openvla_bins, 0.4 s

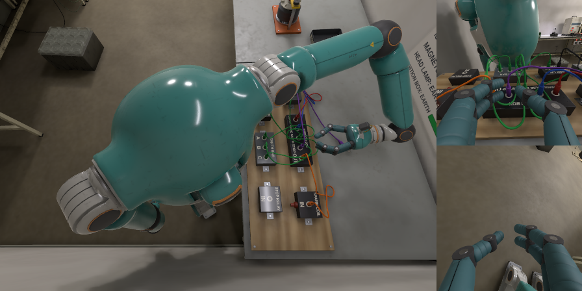R -375 318 1207, -30 -27 92, 42 -90 -13, 17, tips 0 -18 145, 12 16 146, -12 16 146. L 354 -17 730, -95 12 27, 2 -89 45, 17, tips 0 18 145, 12 -16 146, -12 -17 147. Base. Camera 1580, -5 -36 -93

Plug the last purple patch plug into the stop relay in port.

128 128 128 128 128 128 34 128 128 128 128 128 128 128 128 128 153 113 101 86 204 124 34 128 128 128 128 128 128 128 128 128 128 128 128
